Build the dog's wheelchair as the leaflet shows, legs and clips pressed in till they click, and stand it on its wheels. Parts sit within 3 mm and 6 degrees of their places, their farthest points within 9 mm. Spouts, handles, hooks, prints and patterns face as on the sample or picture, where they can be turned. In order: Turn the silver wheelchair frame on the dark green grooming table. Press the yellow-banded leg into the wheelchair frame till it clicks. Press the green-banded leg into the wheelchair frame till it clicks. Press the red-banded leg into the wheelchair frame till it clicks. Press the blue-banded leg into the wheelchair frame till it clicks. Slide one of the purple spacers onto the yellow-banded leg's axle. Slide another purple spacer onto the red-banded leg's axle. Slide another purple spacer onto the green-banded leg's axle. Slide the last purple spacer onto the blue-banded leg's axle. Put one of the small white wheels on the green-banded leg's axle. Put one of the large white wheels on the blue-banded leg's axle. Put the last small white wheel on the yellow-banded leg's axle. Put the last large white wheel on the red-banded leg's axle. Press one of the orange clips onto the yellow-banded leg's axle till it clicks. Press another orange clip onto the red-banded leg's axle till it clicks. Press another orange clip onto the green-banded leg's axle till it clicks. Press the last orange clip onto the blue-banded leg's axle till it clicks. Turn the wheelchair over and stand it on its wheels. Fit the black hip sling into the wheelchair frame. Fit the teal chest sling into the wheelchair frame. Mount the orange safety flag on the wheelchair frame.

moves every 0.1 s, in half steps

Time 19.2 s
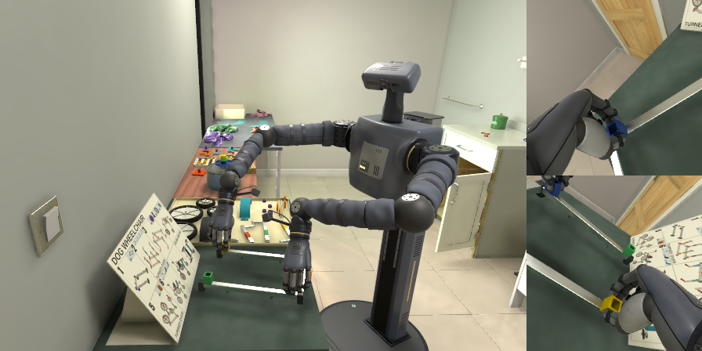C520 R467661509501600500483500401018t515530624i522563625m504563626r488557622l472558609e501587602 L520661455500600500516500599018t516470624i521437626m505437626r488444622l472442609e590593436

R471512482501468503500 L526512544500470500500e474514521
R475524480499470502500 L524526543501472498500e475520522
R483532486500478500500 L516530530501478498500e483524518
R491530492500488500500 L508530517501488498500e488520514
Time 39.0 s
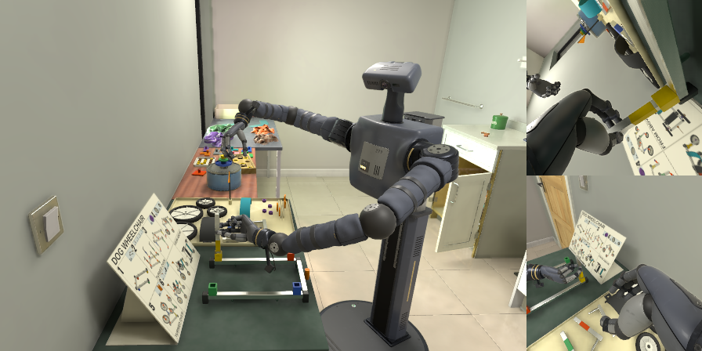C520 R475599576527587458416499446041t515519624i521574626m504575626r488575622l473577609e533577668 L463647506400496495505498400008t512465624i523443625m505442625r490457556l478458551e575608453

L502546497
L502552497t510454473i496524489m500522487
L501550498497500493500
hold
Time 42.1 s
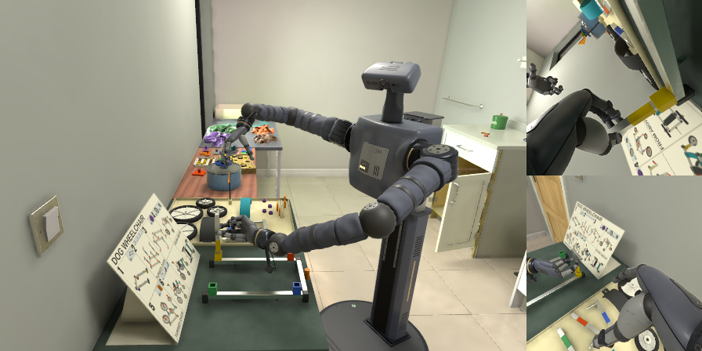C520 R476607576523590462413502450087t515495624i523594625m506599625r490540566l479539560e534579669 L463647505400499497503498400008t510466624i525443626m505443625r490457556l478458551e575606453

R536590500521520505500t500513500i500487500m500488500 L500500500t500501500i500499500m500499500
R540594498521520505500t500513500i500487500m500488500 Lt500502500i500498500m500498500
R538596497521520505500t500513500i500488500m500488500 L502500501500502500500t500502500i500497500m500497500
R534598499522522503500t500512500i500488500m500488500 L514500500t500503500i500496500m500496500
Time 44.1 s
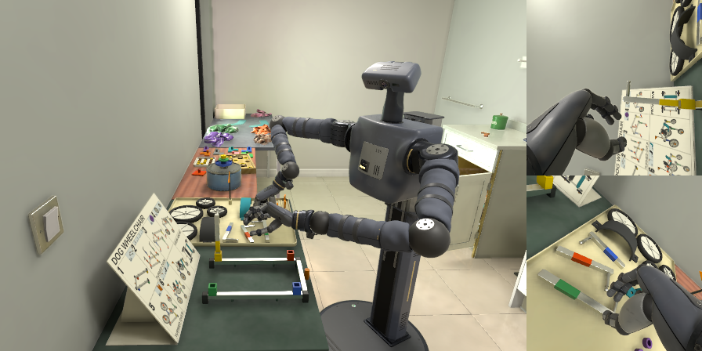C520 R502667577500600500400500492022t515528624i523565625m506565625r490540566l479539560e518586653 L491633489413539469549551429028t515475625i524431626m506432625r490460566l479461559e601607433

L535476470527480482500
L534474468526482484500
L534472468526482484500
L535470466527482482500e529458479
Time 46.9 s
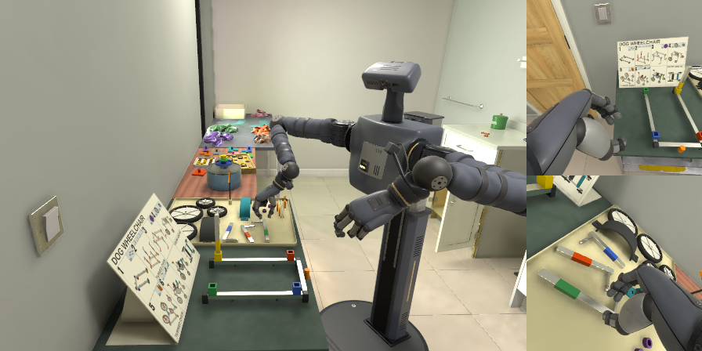C520 R502667578500600500400500492022t515528624i523565625m506565625r490540566l479539560e518586653 L550600429481587546592500538028t515475625i524431626m506432625r490460566l479461559e659580425

hold
R500510500
R499522502
R501528503e501522498
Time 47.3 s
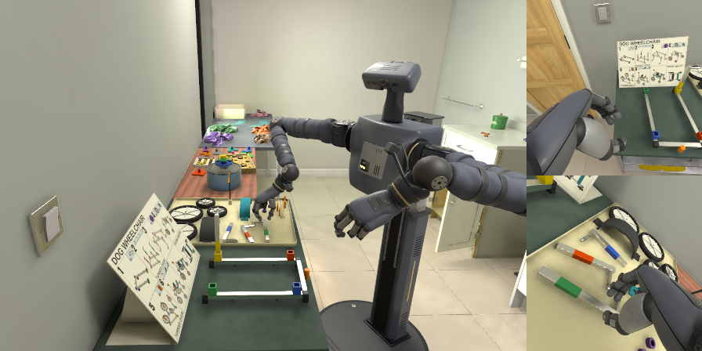C520 R501670578500600500400500492022t515528624i523565625m506565625r490540566l479539560e517587653 L550600429481587546592500538028t515475625i524431626m506432625r490460566l479461559e659580425

R500530500
R499528502
R500522500
R502518501
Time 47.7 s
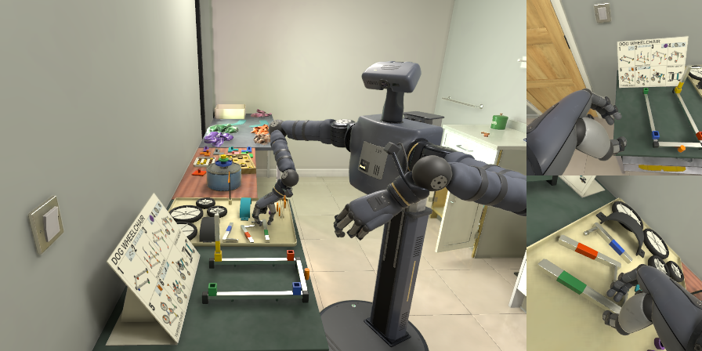C520 R502676578500600500400500492022t515528624i523565625m506565625r490540566l479539560e517591652 L550600429481587546592500538028t515475625i524431626m506432625r490460566l479461559e659580425

R500514500t500505500i500497500m500496500
R500508500i500496500
Rt501505500i500496500m500495500
Rt501506500i500496500m500495500
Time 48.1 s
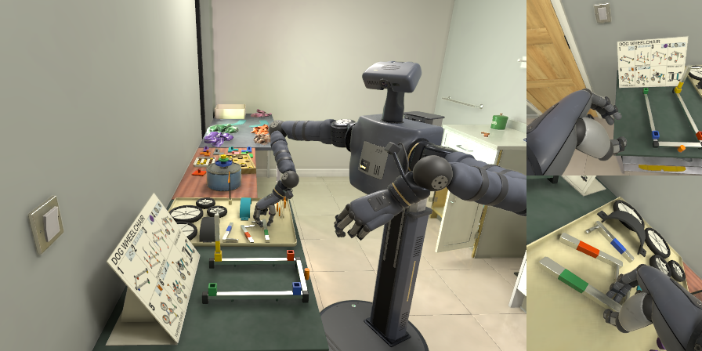C520 R502677578500600500400500492015t514531625i523561625m506560625r490540566l479539560e517592651 L551600429481587546592500538028t515475625i524431626m506432625r490460566l479461559e659580425

Ri500496500m500495500
Rt501506500i500496500m500495500
Rt501502499i500495500m500501500
Rt501505499i500499500m500498499
Rt501513496i499497498m500495497r500501498l500500499
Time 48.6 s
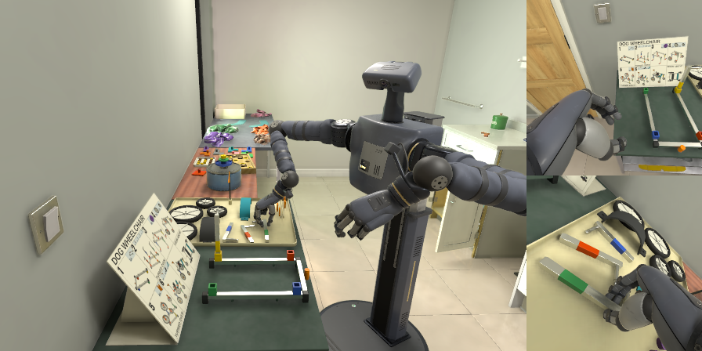C520 R502677578500600500400500492012t514531625i524558626m506558626r490540566l479539560e517592651 L551600429481587546592500538028t515475625i524431626m506432625r490460566l479461559e659580425

R499498502t502521493i499494497m499491496r500500497l500500497
R499490502t503524491i498491496m499490495l501500497
R500474500t503522492r500500497
R500462500r500500497l501501497
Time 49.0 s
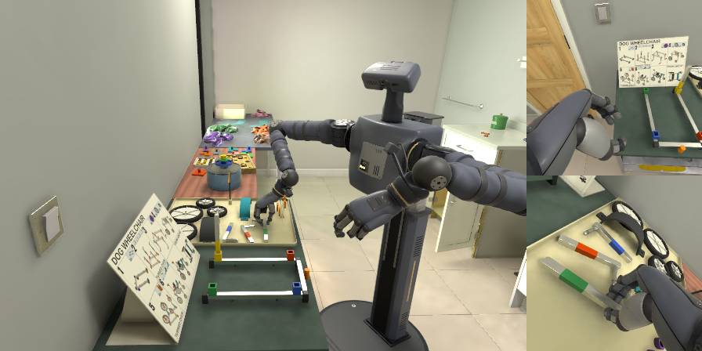C520 R502674578500600500400500492009t515534624i523559625m506558625r490540563l479539557e517591652 L550600429481587546592500538028t515475625i524431626m506432625r490460566l479461559e659580425

R500458500500500500500t502521493r500500497
R502460501r500500497l500500498
R500470500r500500497l500500498
R498480499
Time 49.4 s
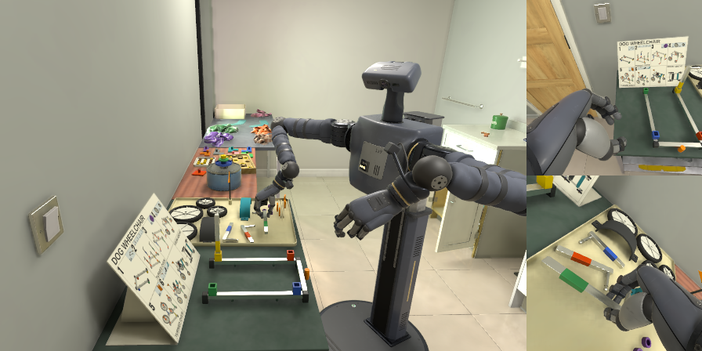C520 R502666578500600500400500492009t515534625i523558625m506558625r491540559l479540554e519588655 L550600429481587546592500538028t515475625i524431626m506432625r490460566l479461559e659580425

Rr499501498l500501498
hold
hold
R497492493503496502500r500501499l500501499
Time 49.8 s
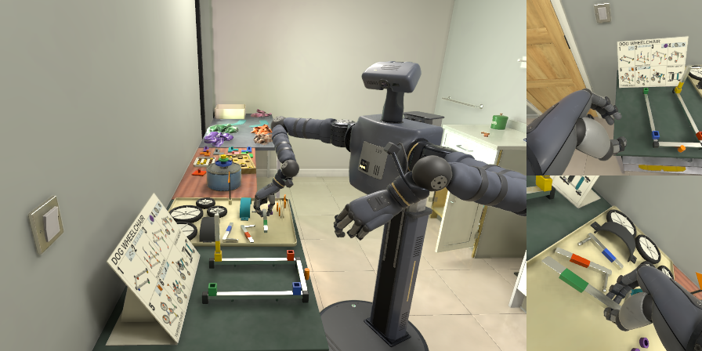C520 R501665578500600500400500492009t515534625i523558625m506558625r490541558l479541552e519588655 L550600429481587546592500538028t515475625i524431626m506432625r490460566l479461559e659580425

R491484484507490505500
R480472472512484508500e475480469
R472460459517478511500t501521492r500501499
R469456453518474512500
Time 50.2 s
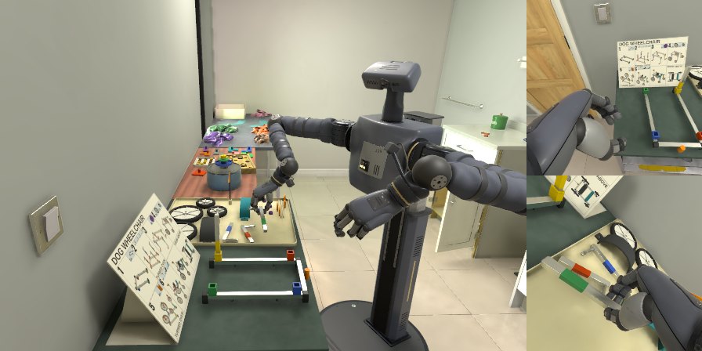C520 R497659572494599508402495480009t515534625i523558625m506558625r490541557l478542551e514584649 L550600429481587546592500538028t515475625i524431626m506432625r490460566l479461559e659580425

R469454453517474514500
R469452453519474515500
R469454450519472515500
R471454446519472515500e479468449
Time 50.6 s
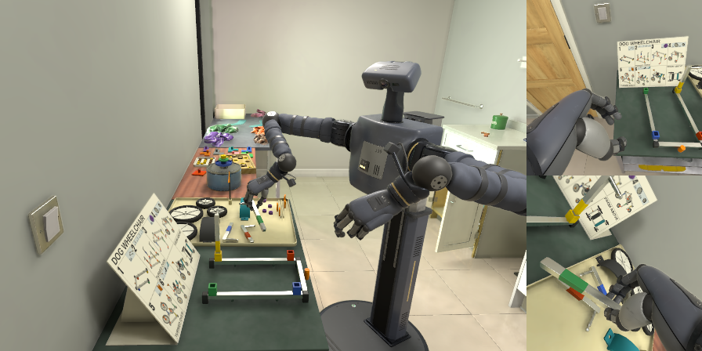C520 R490649562480596520409489459009t514534624i523558625m506558625r490542556l478542551e509579638 L550600429481587546592500538028t515475625i524431626m506432625r490460566l479461559e659580425

R472452445519474515500e481462450
R472452442519474515500e484466445
R473454440517472514500e488468446
R474456439516472516500
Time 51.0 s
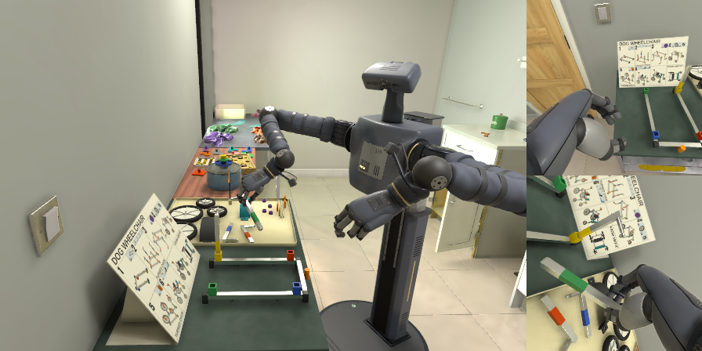C520 R483638549464589528421487440009t514534624i523558625m506558625r490542556l478542551e505571626 L550600429481587546592500538028t515475625i524431626m506432625r490460566l479461559e659580425

R476456435515474517500
R476460433516474518500
R477462431516474518500
R480466430516474518500e499472441
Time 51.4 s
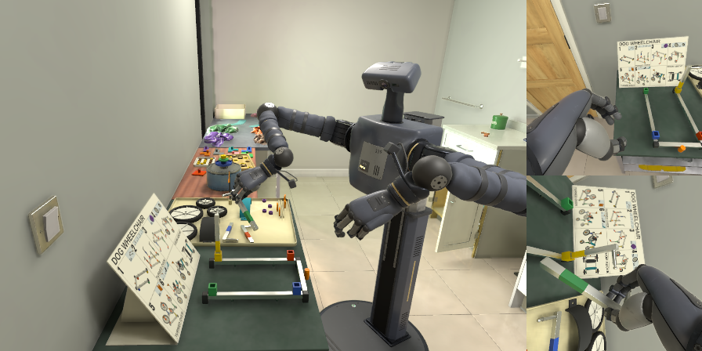C520 R477629534447579530437487423009t514534624i523558625m506558625r490542556l478542551e503566614 L550600429481587546592500538028t515475625i524431626m506432625r490460566l479461559e659580425

R481468429515474520500
R482472427513474521500
R484478428514474522500
R484482428514476522500
